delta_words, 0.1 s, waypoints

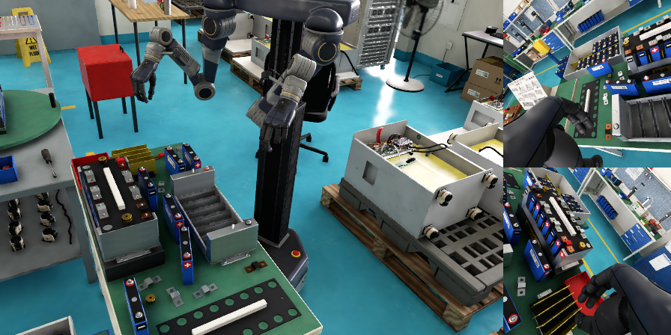R -362 646 1428, 0 100 0, -52 0 -85, 13, tips 15 33 124, 23 61 126, 6 61 125, -10 40 66, -21 39 60. L 95 607 1058, 0 100 0, 53 0 85, 40, tips 15 -19 124, 24 -74 126, 6 -74 125, -10 -40 66, -21 -39 59. Base. Camera 962, 3 55 83, 100 -6 0

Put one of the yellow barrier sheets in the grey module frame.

R left 10 down 46 near 23 ccw 15 open 1i500500500m500500500r500500499l501500500 L left 1 tipaway 0 open 1t500500500i500500499m500500501r500500500l500500500 B501499500
